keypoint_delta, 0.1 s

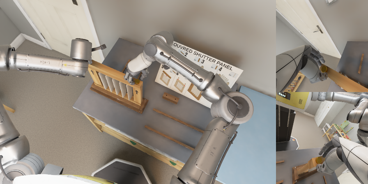R -17 772 419, 0 100 0, -94 0 -33, 33, tips 15 27 134, 26 76 136, 7 76 135, -11 44 71. L -266 774 543, 0 100 0, 49 0 -87, 33, tips 15 -26 134, 25 -76 135, 7 -75 135, -11 -44 71. Base. Camera 1100, -2 91 42, 100 2 0

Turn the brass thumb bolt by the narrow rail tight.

R500506500490500496508500502t501506500i500493500m500495500r500500499 L500505501496500505503500493t501496501i500505501m500506500r500500499 B500500500
